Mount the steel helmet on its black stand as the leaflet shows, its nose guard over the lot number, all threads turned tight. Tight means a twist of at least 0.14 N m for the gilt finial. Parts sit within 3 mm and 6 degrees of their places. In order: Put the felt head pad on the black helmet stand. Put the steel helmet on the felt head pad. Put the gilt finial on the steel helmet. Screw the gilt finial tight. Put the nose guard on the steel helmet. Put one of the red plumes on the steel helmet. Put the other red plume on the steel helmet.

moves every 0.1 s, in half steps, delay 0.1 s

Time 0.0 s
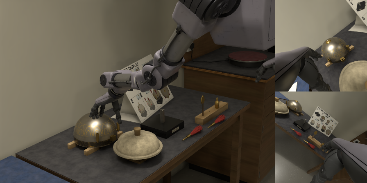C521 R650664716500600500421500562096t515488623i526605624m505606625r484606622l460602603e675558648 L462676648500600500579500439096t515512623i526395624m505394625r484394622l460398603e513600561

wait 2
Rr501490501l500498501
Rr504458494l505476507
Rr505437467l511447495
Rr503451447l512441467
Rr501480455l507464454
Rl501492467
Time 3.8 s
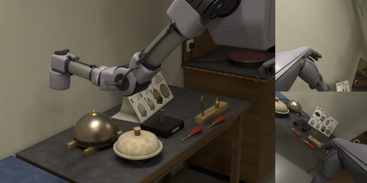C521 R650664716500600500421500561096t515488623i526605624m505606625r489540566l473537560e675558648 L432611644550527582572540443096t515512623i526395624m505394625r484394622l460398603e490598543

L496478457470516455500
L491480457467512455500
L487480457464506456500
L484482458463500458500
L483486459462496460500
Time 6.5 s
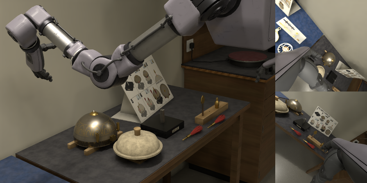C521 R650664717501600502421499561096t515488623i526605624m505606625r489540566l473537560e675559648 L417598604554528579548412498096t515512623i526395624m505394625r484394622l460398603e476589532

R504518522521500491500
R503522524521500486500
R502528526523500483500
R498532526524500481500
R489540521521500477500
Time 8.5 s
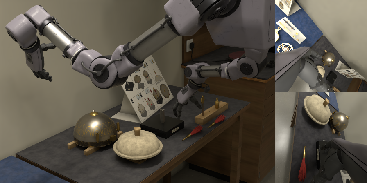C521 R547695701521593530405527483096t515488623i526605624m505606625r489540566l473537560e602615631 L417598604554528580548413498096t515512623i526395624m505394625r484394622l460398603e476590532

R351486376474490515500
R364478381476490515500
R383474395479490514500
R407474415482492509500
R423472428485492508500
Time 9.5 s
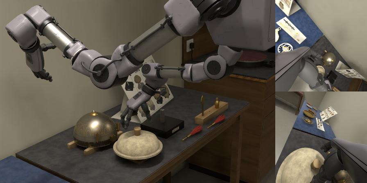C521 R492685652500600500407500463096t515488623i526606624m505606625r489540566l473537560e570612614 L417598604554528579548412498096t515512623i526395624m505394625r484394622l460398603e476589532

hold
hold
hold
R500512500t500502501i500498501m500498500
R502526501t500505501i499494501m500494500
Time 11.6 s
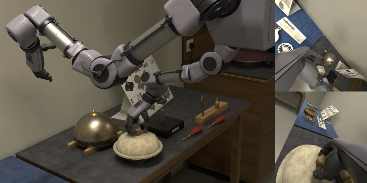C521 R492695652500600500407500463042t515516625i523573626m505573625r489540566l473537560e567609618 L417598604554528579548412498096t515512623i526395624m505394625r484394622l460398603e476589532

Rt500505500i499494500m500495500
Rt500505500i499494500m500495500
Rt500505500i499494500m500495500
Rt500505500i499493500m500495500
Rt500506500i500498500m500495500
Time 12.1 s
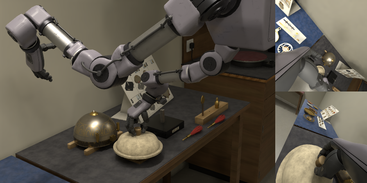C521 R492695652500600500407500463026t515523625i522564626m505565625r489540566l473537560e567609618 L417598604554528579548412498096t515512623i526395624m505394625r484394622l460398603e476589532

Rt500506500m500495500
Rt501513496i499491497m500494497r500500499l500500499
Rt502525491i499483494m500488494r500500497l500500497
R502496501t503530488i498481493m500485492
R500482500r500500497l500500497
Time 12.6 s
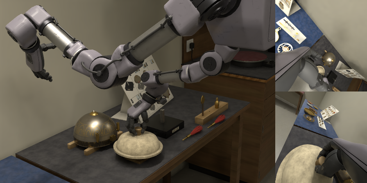C521 R492695652500600500407500463018t515528624i522560626m505562625r489540565l473538558e567609618 L417598604554528579548412498096t515512623i526395624m505394625r484394622l460398603e476589532

R499466502t504534486i498480492m500483492r500500497
R497452501t504537483i498479491m500481491l500500498
R497448501t505541480i498477490m500479489r500500497l500500498
R500456500l500501498
R500470500r500501497l500501498
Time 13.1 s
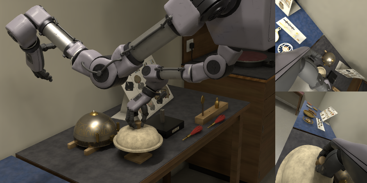C521 R492686652500600500407500463017t514529624i522559626m505562625r489540560l473538554e570612614 L417598604554528579548412498096t515512623i526395624m505394625r484394622l460398603e476589532

Rl500501498
hold
R499498502r500501499l500501499
hold
hold
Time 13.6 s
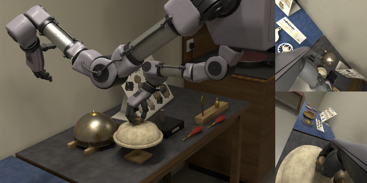C521 R492682652500600500407500463016t514529624i522559626m505562625r488541557l473539552e571612613 L417598604554528579548412498096t515512623i526395624m505394625r484394622l460398603e476589532

Rt506540480r500501499l500501499
B501498500
B504489500
B510475500
B515461500
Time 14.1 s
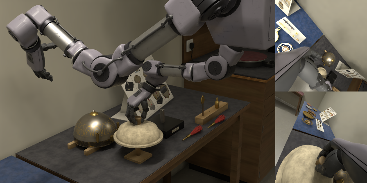C521 R493682655500600500407500463016t515529624i522559626m505562625r488543556l472540551e571612614 L418598606554528579548413498096t515512623i526395624m505394625r484394622l460398603e476589534

B519451500
B520447500
B519450500
B517456500
B513467500
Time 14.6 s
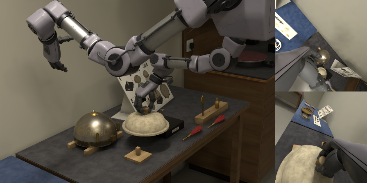C521 R501682683500600500407500463016t515529624i522559626m505562625r488543556l472540551e579612641 L426598635554528580548412498096t515512623i526395624m505394625r484394622l460398603e484590560

B507481500
hold
hold
hold
hold
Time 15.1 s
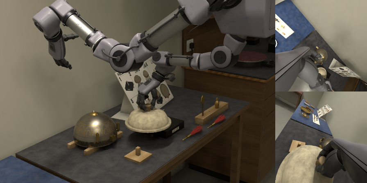C521 R503682689500600500407500463016t515529624i522559626m505562625r488543556l472540551e582612650 L428598641554528579548413498096t515512623i526395624m505394625r484394622l460398603e487589570

hold
hold
R503482506
R509466518
R519452537
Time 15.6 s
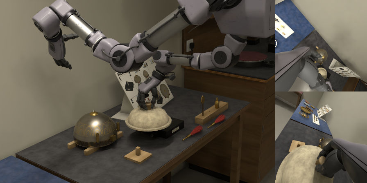C521 R504680691500600500407500463016t515529624i522559626m505562625r488543556l472540551e582612650 L428598641554528579548412498096t515512623i526395624m505394625r484394622l460398603e487589570

R530444554t507540481i498476489m500478488
R543448577
R550456594
R551470600501500498500
R548484589
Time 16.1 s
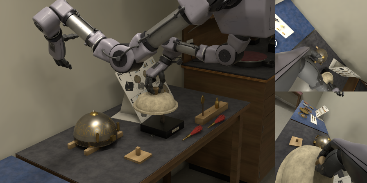C521 R514667710500600500407500463016t516529624i522559626m505562625r488543556l472540551e589612661 L429598642554528579548412498096t515512623i526395624m505394625r484394622l460398603e487589570

R539500568
R524514544
R511522522
R503522506
R500514500
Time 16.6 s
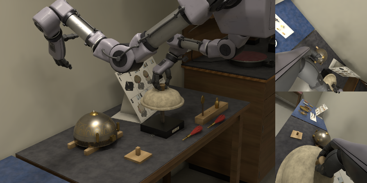C521 R522670724500600500407500463016t516529624i522559626m505562625r488543556l472540551e593608674 L429598641554528579548412498096t515512623i526395624m505394625r484394622l460398603e487590570

hold
hold
hold
hold
R498500499498500499500
R497504501
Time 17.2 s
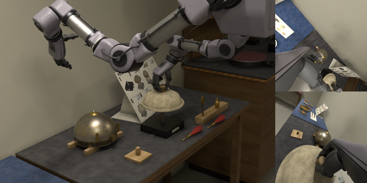C521 R522672723500600500407501463016t516529624i522559626m505562625r488543556l472540551e593608674 L429598641554528579548412498096t515512623i526395624m505394625r484394622l460398603e487589570

R497508501
R498510499
R498508499
R499508502
R499508502
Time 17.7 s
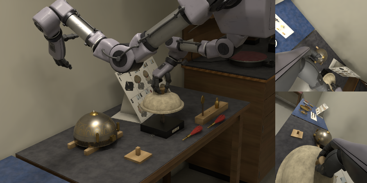C521 R521674723501600500407501463016t516529624i522559626m505562625r488543556l472540551e591607675 L429598641554528579548412498096t515512623i526395624m505394625r484394622l460398603e487589570

R500508500
R500508500
R500508500
R499508502
R499508502
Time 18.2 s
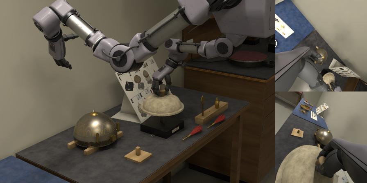C521 R521677723501600500407501463016t516529624i522559626m505562625r488543556l472540551e590607675 L429598641554528579548412498096t515512623i526395624m505394625r484394622l460398603e487589570

R500508500
R500508500t505539481
R500510500
R500508500
R500506500
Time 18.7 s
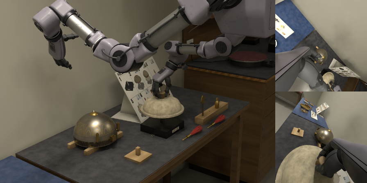C521 R521680723501600500407501463016t516529624i522559626m505562625r488543556l472540551e589606676 L429598641554528579548412498096t515512623i526395624m505394625r484394622l460398603e487589570

hold
R501498498
hold
hold
hold
hold
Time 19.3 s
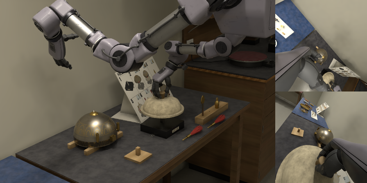C521 R521680723501600500407501463017t516529624i522559626m505562625r488543556l472540551e589606676 L429598641554528579548412498096t515512623i526395624m505394625r484394622l460398603e487590570

hold
R498500499t503531488i499482493m500483492
Rt501511497i500494498m500494498
R500500500498500499500t500499500i500501500m500501500
hold
Ri500501500
Rt500500499m500501500
Rt500498500i500503500m500503500
Rt500495499i501508499m500507499r500499503l500499502
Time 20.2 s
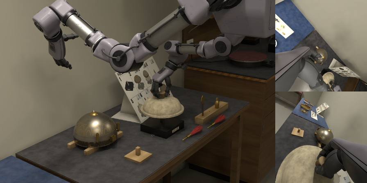C521 R521680723501600499407501463022t515526624i522562626m505564626r488543556l472540551e589606676 L428598641554528579548412498096t515512623i526395624m505394625r484394622l460398603e487589570

Rt500493500i501511499m500509499r500499505l501498505
Rt500492500i501511500m500510500r500499505l501497506
Ri501509500m500508500r500499506l500499505
Rm500504500r500499505l500500504
Ri500502500r500499504
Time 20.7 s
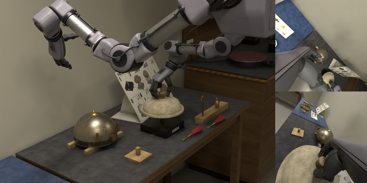C521 R521680723501600499407501463045t515517624i523576625m505577625r489541563l473538557e589606676 L428598641554528579548412498096t515512623i526395624m505394625r484394622l460398603e487589570

hold
R500498500
R500482500
R498464499
R489444499495508497500
R478432495485520494500
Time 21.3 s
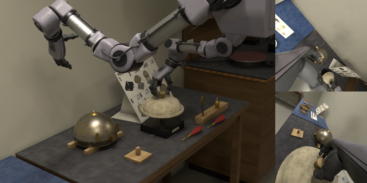C521 R521676723501600499407501463046t515516624i523577625m505577625r489540566l473538559e590607675 L429598641554528579548412498096t515512623i526395624m505394625r484394622l460398603e487589570

R459424492472536492500
R442424490461550488500
R436426489456556488500
R439426488456556488500
R439426486456558486500
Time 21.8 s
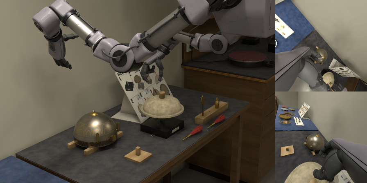C521 R509655720504595471400504498046t515516624i523577625m505577625r489540566l473538559e584603676 L428598641554528579548413498096t515512623i526395624m505394625r484394622l460398603e487590570

R437424487456558486500
R438424485455558487500
R442430485456558488500
R444430486457558486500
R443428483457556486500
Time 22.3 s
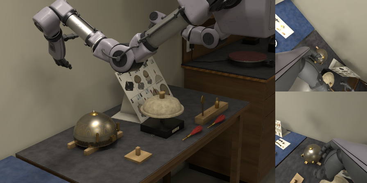C521 R492634714488575435415526545046t515516624i523577625m505577625r489540566l473538559e575597676 L429598641554528579548412498096t515512623i526395624m505394625r484394622l460398603e487590570

R441428483456556488500
R440426482456558488500
R442426481456558486500
R443428479456558488500
R443428479456558488500
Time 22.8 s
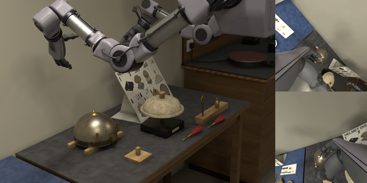C521 R475613709457549424451558565046t515516624i523577625m505577625r489540566l473538559e566592672 L428598641554528579548412498096t515512623i526395624m505394625r484394622l460398603e487589570

R444430477459554487500
R451438481463548489500
R458448485469542490500
R470462489477530492500
R480476491486518497500
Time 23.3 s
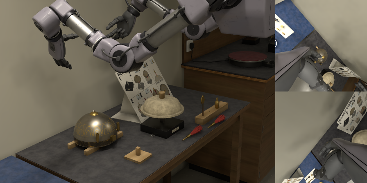C521 R460594704427529439489584553046t515516624i523577625m505577625r489540566l473538559e556585666 L429598641554528579548412498096t515512623i526395624m505394625r484394622l460398603e487589570

R489488494492510498500
hold
hold
hold
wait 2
R500504500 L500504500
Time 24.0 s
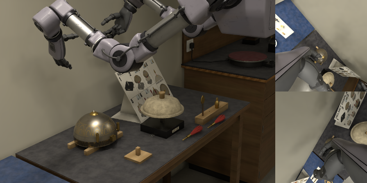C521 R457591703422527443496588548046t515516624i523577625m505577625r489540566l473538559e553583665 L428598641554528579548412498096t515512623i526395624m505394625r484394622l460398603e487589570

R500510500e500510500 L500510500e500510500
R500518500e500520500 L500518500e500518500
R502524501e500526500 L500524500e500526500
R500528500e500532500 L500530500e500532500
R500536500e500538500 L500536500e500538500
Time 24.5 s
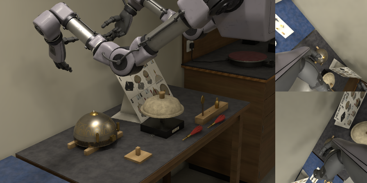C521 R457595703422527443495588548046t515516624i523577625m505577625r489540566l473538559e553587665 L428602641554528579548412498096t515512623i526395624m505394625r484394622l460398603e487593570

R500544500e500542500 L500542500e500542500
R500550500e503546499 L500548500e503544499
R500550500e503544499 L500552500e503544499
R500546500e503542499 L500548500e503542499
R500542500e500540500 L500540500e500540500
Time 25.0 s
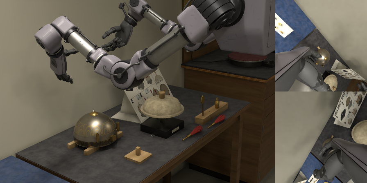C521 R457607703422527443495588548046t515516624i523577625m505577625r489540566l473538559e554599664 L428614641554528579548412498096t515512623i526395624m505394625r484394622l460398603e487605570

R500540500e500542500 L500540500e500542500
R500540500e500542500 L500540500e500542500
R500540500e500542500 L500540500e500542500
R500544500e500542500 L500542500e500542500
R500540500e500540500 L500540500e500542500
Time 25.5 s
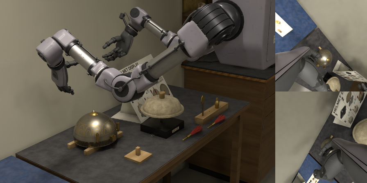C521 R457619703422527443495588548046t515516624i523577625m505577625r489540566l473538559e554610664 L428626641554528579548412498096t515512623i526395624m505394625r484394622l460398603e487616570

R500540500e500542500 L500542500e500542500
R500540500e500542500 L500540500e500542500
R500544500e500542500 L500542500e500542500
R500542500e500542500 L500542500e500542500
R500542500e500542500 L500542500e500542500
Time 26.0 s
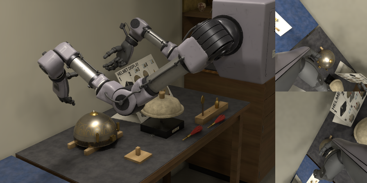C521 R457631703422527443495588548046t515516624i523577625m505577625r489540566l473538559e554622664 L428637641554528579548412498096t515512623i526395624m505394625r484394622l460398603e487628570

R500540500e500542500 L500540500e500542500
R500544500e500542500 L500544500e500544500
R500540500e500542500 L500540500e500542500
R500542500e500544500 L500544500e500544500
R500544500e500544500 L500544500e500544500
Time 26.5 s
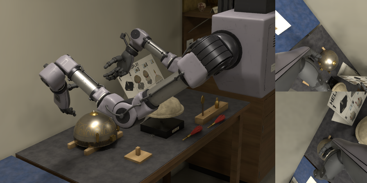C521 R457642703422527443495588548046t515516624i523577625m505577625r489540566l473538559e554633664 L428649641554528579548412498096t515512623i526395624m505394625r484394622l460398603e487639570

R500546500e500544500 L500546500e500544500
R500544500e500542500 L500544500e500542500
R500540500e500542500 L500540500e500542500
R500538500e500540500 L502538501e500542500
R500544500e500542500 L500542500e500542500
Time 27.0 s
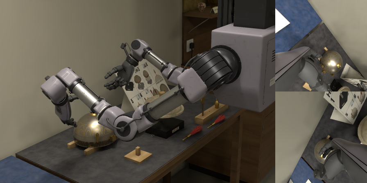C521 R457654703422527443495588548046t515516624i523577625m505577625r489540566l473538559e554645664 L428661641554528579548412498096t515512623i526395624m505394625r484394622l460398603e487651570

R500544500e500542500 L500544500e500542500
R500542500e500542500 L500542500e500542500
R500540500e500542500 L500540500e500542500
R500542500e500542500 L500542500e500542500
R500540500e500540500 L500540500e500540500
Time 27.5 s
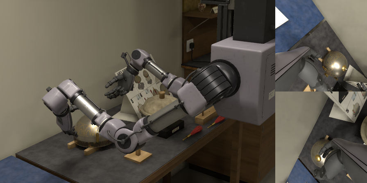C521 R457666703422527443495588548046t515516624i523577625m505577625r489540566l473538559e554657664 L428673642554528579548412498096t515512623i526395624m505394625r484394622l460398603e487663570

R500540500e500540500 L500540500e500540500
R500540500e500540500 L500540500e500540500
R500538500e500540500 L500540500e500540500
R500532500e499536502 L500532500e497538501
R500524500e497534501 L500524500e497534501
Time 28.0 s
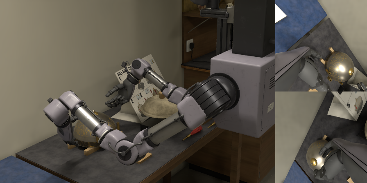C521 R457677703422527443496588548046t515516624i523577625m505577625r489540566l473538559e554668664 L429684641554528579548412498096t515512623i526395624m505394625r484394622l460398603e487674570

R500518500e499524502 L500516500e497524501
R500510500 L500510500
hold
hold
hold
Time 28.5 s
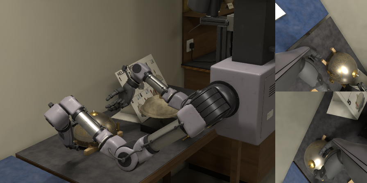C521 R457681703422527443495588548046t515516624i523577625m505577625r489540566l473538559e553673665 L429688641554528579548413498096t515512623i526395624m505394625r484394622l460398603e487679570

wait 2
Lt507496502i500496498m500498500
Lt532476502i501488494m500488498r500495499l500499499
Lt553443489i503473484m500472491r498481492l499493496
Lt545417468i504465475m500466485r497470484l497487491
Lt520428464i504471474m500465476r497473482l496481483
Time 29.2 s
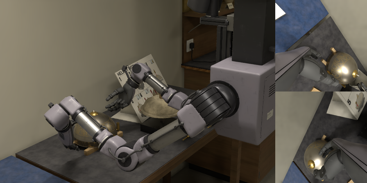C521 R457681703422527443495588548046t515516624i523577625m505577625r489540566l473538559e553673665 L429688641554528579548412498091t551487624i527383619m505379623r483386619l460398603e487679570

Lt498457475m500478481r498480482l496483483
Li501494493m500489489r499488487
Lt496493496i501496495r499493492
Ll499497496
Rt506503501i501507500m500502501
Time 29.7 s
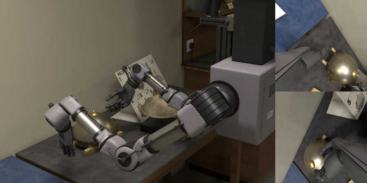C521 R457681703422527443495588548046t515516624i523577625m505577625r489540566l473538559e553673665 L429688641554528579548412498050t570414587i531355595m505343598r480352594l455377584e487679570

Rt528517499i502523498m500515502r500499511l500499503
Rt547538487i505546488m500541500r500513539l500502520
Rt543559468i506552476m500566481r496558552l494531543
Rt524552466i504538475m500555476r491599521l485574529
Rt504531478i502519483m500531478r491591484l483579501
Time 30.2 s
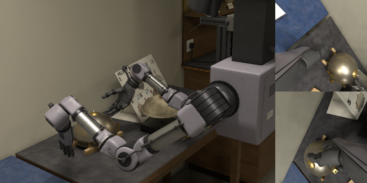C521 R457681703422527443495588548055t565553611i528624614m505623624r488557610l472542585e553673665 L429688641554528579548412498049t569412586i531354593m505343598r479352593l455375582e487679570

Rt499511493i501510489m500513486
Rt498506496l496517486
Rl498507492
Ri500499502m500500499r500499502l500499501 Li500501501r500501501l500501501
R499512502t499501499i499495506m500496505r501495506l501496504 L501500512i500504504m500504505r500504505l501503504
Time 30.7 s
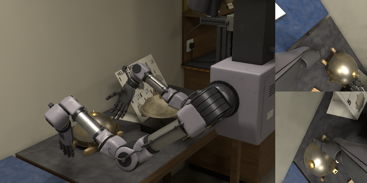C521 R457681703422527443495588548050t570586587i531646594m505657598r480648594l456623585e553673665 L429688641554528579548412498049t569412586i531354593m505343598r479352593l455375582e487679570

R501528503i499496505m500495506l501497503 L501500528i500504505m500505506l501503504
R503536504i500497504m500494507r500496504l500499501 L502500547i499505506r501504505l501504504
R503532504i500499501m500499501r500499501l500498502 L503502563m500504504r500504504l501503503
R501520503t498502499i500498502m500497503r500497503l501497504 L505502580t499500500i500501501m500501501r500501500l500501501
Rt499501500i500499501m500499501r500500501l500501500 L505502593t500501500m500501501r500501500
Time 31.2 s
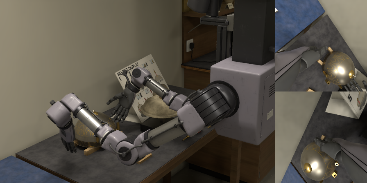C521 R457687703422527443495588548044t569587587i530641600m505651605r480642601l456619588e555675664 L429688651554528579548412498043t569412586i530360601m505349604r480358600l456380588e488676578

Rt501500500l500501499 L504500590i500501500m500501501r500500501l500500501
L504500579t501500500i500501501l500501501
R501500498r500499500 L503502558500498500500
L502502539
L500500521
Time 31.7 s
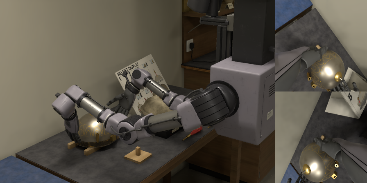C521 R457688704422527443495588548042t569588586i530640601m505650606r480641602l456619589e555675664 L430688673555527579548412497042t569412586i530360601m505350606r480358601l456381589e489664594

hold
hold
hold
R498516499501498498500 L502518501
R495532497 L504532505
